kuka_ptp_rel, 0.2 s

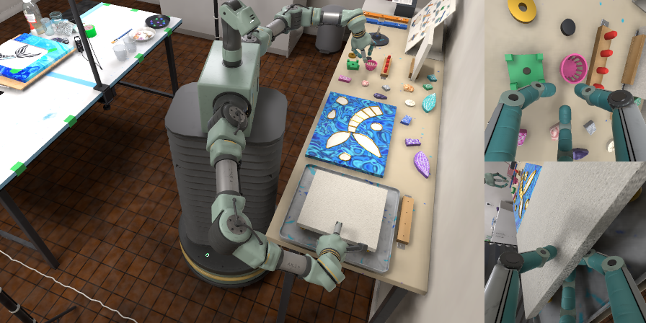R joints 56 82 -79 85 -47 77 -125, 416 -391 39, 21 85 -49, -12 -47 -87, 20, tips 0 -21 146, 10 13 145, -9 13 145. L joints 81 69 -78 74 -135 83 15, 572 614 87, 40 25 -88, 75 46 47, 30, tips 0 23 147, 20 -11 147, -20 -12 147. Torso joints 301. Base. Camera 213 -1077 1074, -10 68 -73, 99 14 0

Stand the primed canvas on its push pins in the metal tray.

R: PTP_REL {A1 -0.17, A2 -0.11, A3 -0.04, A4 -0.19, A5 0.09, A6 -0.02, A7 -0.25}
R: GRIP(17.0)
R: SET_thumb({thumb_x 0.0, thumb_y -6.7, thumb_z 1.4})
R: SET_index({index_x 6.4, index_y 4.8, index_z 1.7})
R: SET_middle({middle_x -7.3, middle_y 4.9, middle_z 1.6})
L: GRIP(30.2)
